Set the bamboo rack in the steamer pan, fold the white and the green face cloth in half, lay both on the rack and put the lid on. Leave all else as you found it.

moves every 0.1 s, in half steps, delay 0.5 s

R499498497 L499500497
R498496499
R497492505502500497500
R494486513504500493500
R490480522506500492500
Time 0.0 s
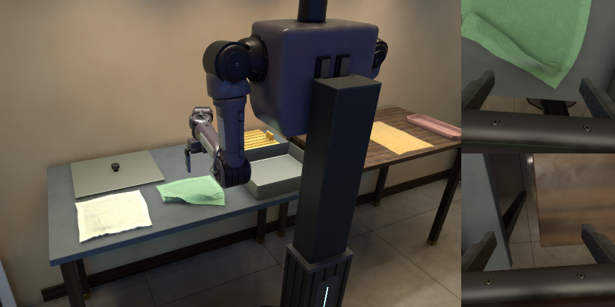C526 R639672637500600500590500543110e611607551 L478662555500600500590500543110e505615469

R485472533509502489500
R478464543514502486500e513494509
R470458549517500485500e518492509
R461456556520500484500e516490513 L499498497
R447452558523500484500e514490514
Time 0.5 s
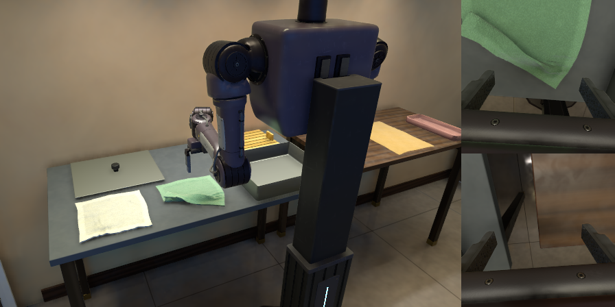C526 R638671639503600502590496543110e611607551 L478662555500600500590500543110e504615469

R435452555526498486500e517490514
R421454551527496489500e520488513
R409462540527496492500e519486515
R398468531529494496500e519486515
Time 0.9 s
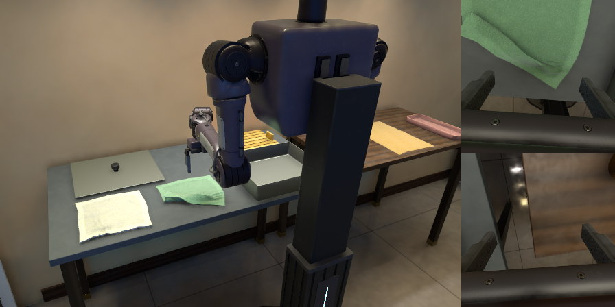C526 R634664648512599511589484542110e614606552 L478662555500600500590500543110e504615469

R389474522529492500500e521484516
R381470520531490508500e523478523
R378464517532486517500e526472527
R380466511529484522500e528468530
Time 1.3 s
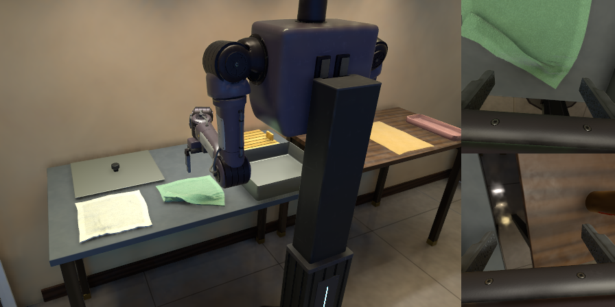C526 R617653662524592531586465538110e619603555 L478662555500600500590500543110e505615469

R385476496522484524500e527464532
R396490476513484528500e527462528
R412506459506486528500e527464525
R432522443497488527500e527466520
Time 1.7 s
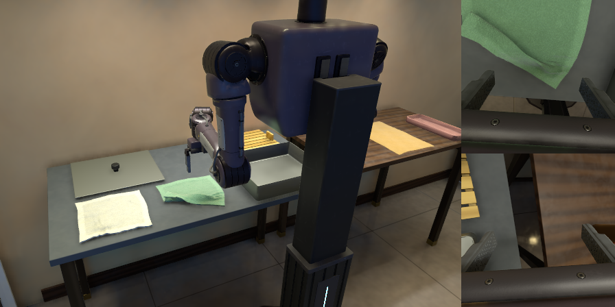C526 R592647668519583553584459534110e625598560 L478662555500600500590500543110e505615469

R451532434488490521500e524466518
R467538430483494518500e521468516
R482542430482496517500e518472512
R495540435479498513500e516476508
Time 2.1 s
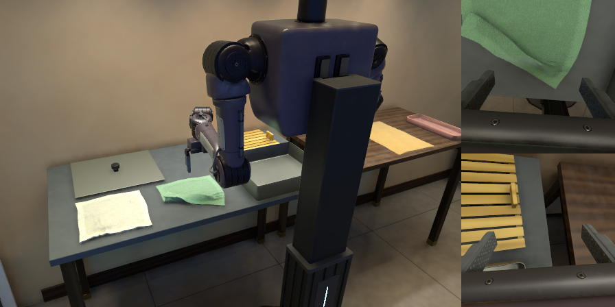C526 R568644665497576565587469539110e631591566 L478662555500600500590500543110e504615469

R503534442482500509500e512480508
R505530448485502504500e507486507
R505522460488502504500e504490505
R505512474492502502500e502494504
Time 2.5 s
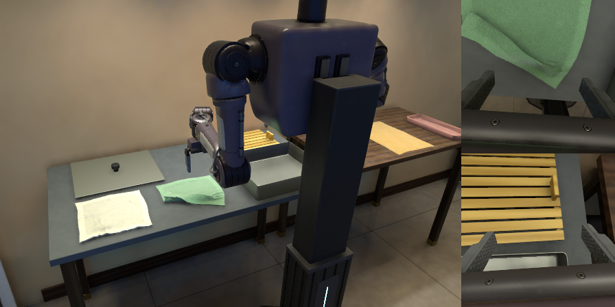C526 R558653651482580557588487546110e637583568 L478662555500600500590500543110e505615469

R503504488496500499500
hold
hold
R499498497
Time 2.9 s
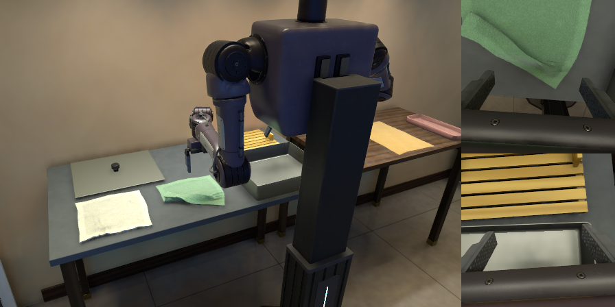C526 R559661639477585547588498547110e640580569 L478662555500600500590500543110e504615469

hold
hold
hold
R499496494
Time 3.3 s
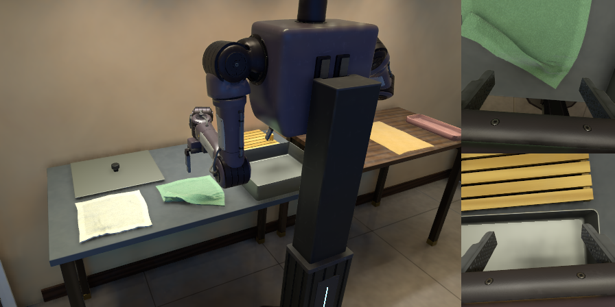C526 R559662637477587544589500546110e640579570 L478662555500600500590500543110e505615469

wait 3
B502499500
B509496500
B518491500
B527487500
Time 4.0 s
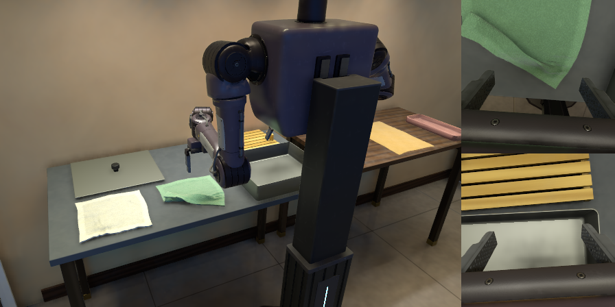C526 R559662637477587544589500546110e640579570 L478662555500600500590500543110e505615469

B534483501
B540480501
B544478501
B547478500
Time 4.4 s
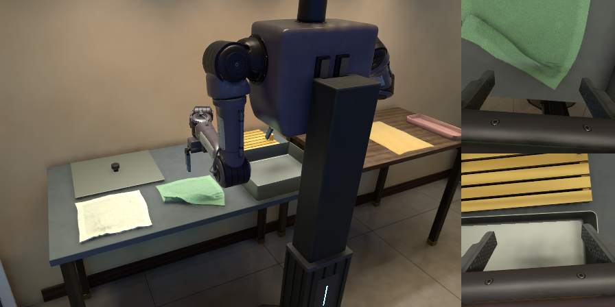C526 R559661640477586545589500546110e640579574 L477661558500600500590500543110e504615474

B547478500
R499496494 B545478501
B541480501
B536482501
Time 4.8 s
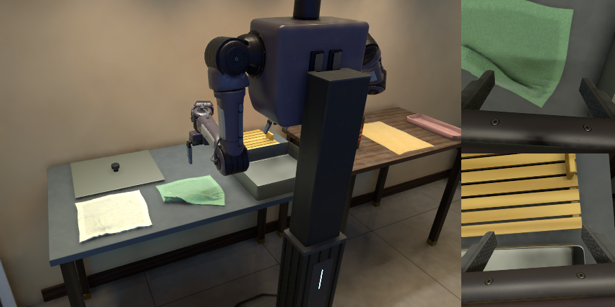C526 R559662660477587544588500547110e640579593 L477662578500600500590500544110e505615493

B530486500
B522490500
B512494500
hold
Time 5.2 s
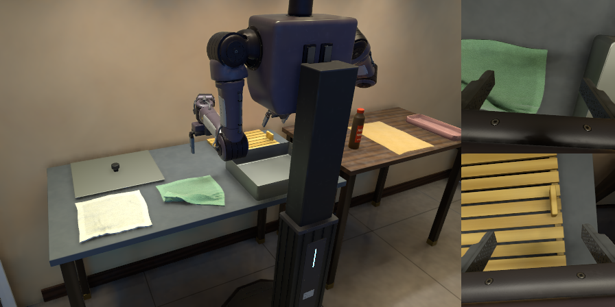C526 R559662680477587544588500547110e640579610 L477662598500600500590500544110e505615510

hold
hold
hold
hold
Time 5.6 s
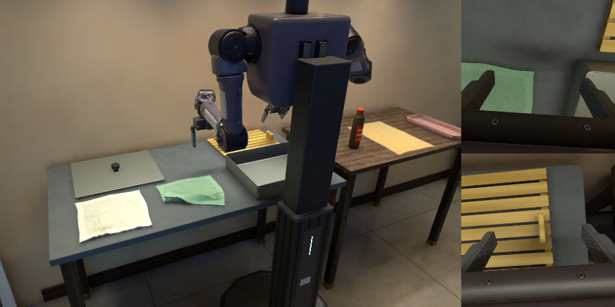C526 R558662694477587544588500547110e640579627 L477662612500600500590500544110e505615525

hold
hold
hold
hold
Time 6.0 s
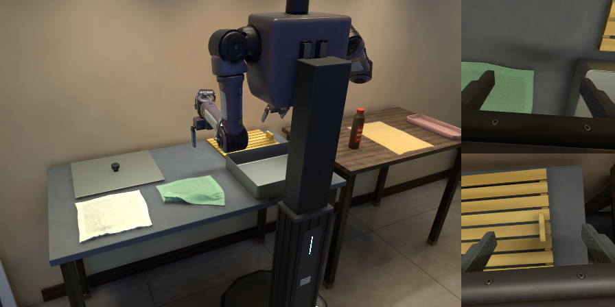C526 R559661692477587544588500547110e640579626 L477661610500600500590500544110e505615525

R501498496500500500460 L505500511505500503460
R499502497500500500460 L509504533509500504460
R500508500500500500460 L517508557516498508460
R501510498 L526512577522498510500
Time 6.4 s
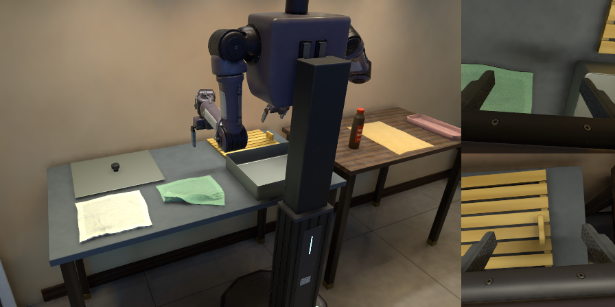C526 R559662694477587544588500547110e640579627 L477662611500600500590500544110e505615526

R502510497 L530512585526500512460
R502510497502500501460 L532510589527498513463
R503510495502502501461 L534510590528498512500
R503510495 L533510591528500512500
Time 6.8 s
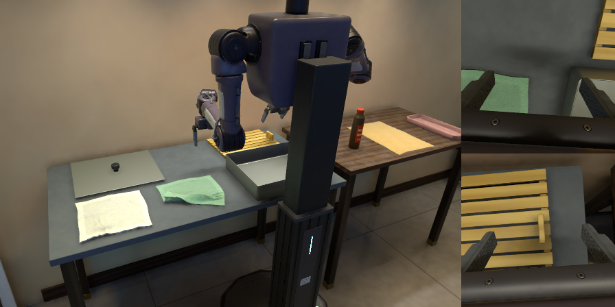C526 R559662693477587544588500547110e640579627 L480663618496600507590501544102e500615527

R502510497 L531510588528500512500
R501510498 L528508581526498512500
R499506497 L521506562521498509500
R501502496 L514502540516500506500
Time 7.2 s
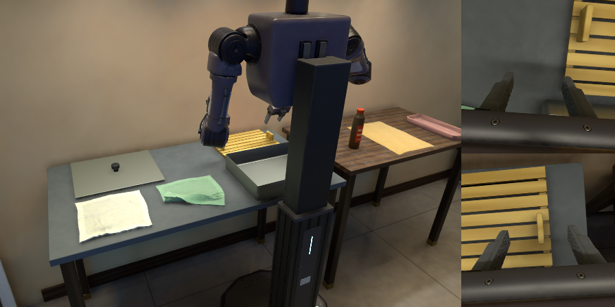C526 R560665693477586544589500546070e640580626 L487666638486596525589501545050e486613534

L508498517
hold
hold
hold
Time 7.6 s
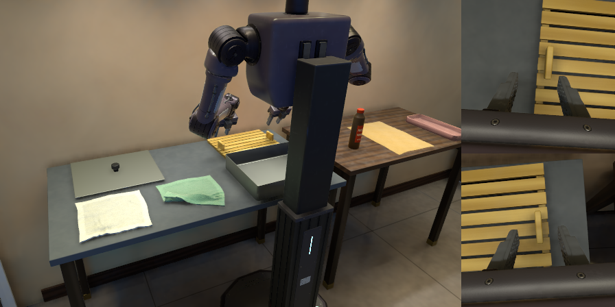C526 R560668693477586545589500546050e640581626 L492668655478589540589501546050e480610544

hold
hold
L501498496
hold
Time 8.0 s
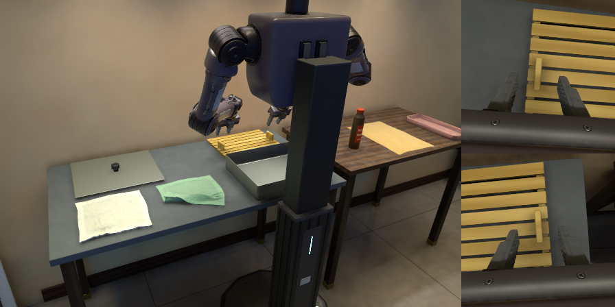C526 R560668693477586545589500546050e640581625 L494668659477587544589500546050e479609548

hold
hold
R495514504 L495514504
R491532513 L492532512
R487550520 L488550521
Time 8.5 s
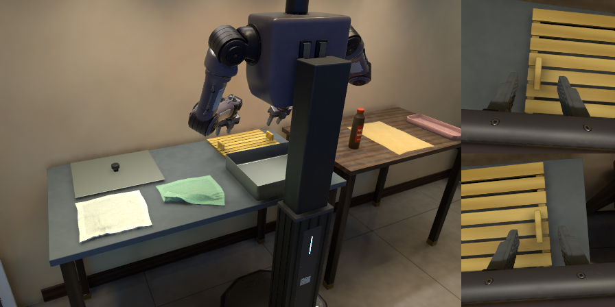C526 R560668693477586544589500546050e640581625 L494668658477587544589500546050e479609548

R486562524 L486562524
R488562518 L488560518
R493552510 L493552510
R499540502 L498542503
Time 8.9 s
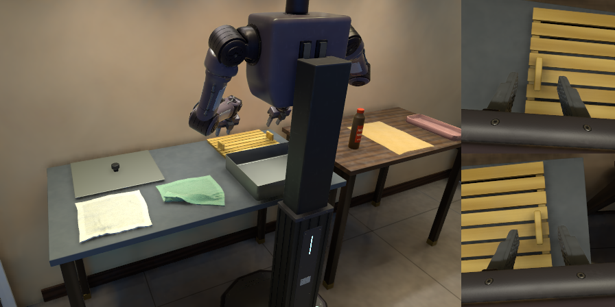C526 R559670694477587544589500546050e639582626 L493670659477587544589500546050e479609548

R499534497501500498460 L499534497502500501460
R501518496501500498460 L498516496502500501460
R498502496500500500460 L498502496500500500460
hold
